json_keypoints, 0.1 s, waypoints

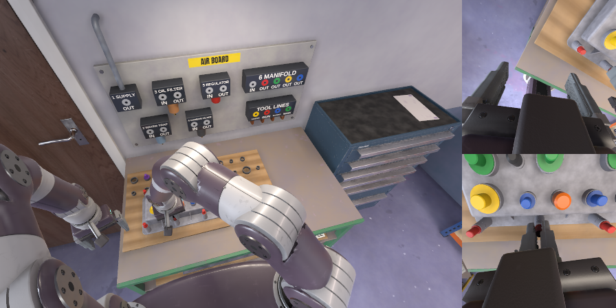R 407 110 81, 13 1 -99, 17 -99 1, 11. L 346 298 168, 0 0 -100, 36 -93 0, 94. Base. Camera 16 -16 854, 63 -15 -76, -23 -97 0
{"right": {"points": [391.0, 108.9, 200.3, 404.5, 125.1, 81.2, 409.6, 95.0, 81.6]}, "left": {"points": [346.6, 298.3, 287.8, 366.4, 245.2, 167.7, 326.1, 351.3, 167.8]}, "base": [0.0, 0.0, 0.000]}

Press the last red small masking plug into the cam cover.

{"right": {"points": [390.3, 108.6, 182.4, 404.4, 119.7, 63.3, 407.7, 99.9, 63.5]}, "left": {"points": [346.7, 298.9, 287.5, 366.3, 245.1, 167.8, 326.9, 351.5, 167.3]}, "base": [0.2, -0.6, 0.000]}
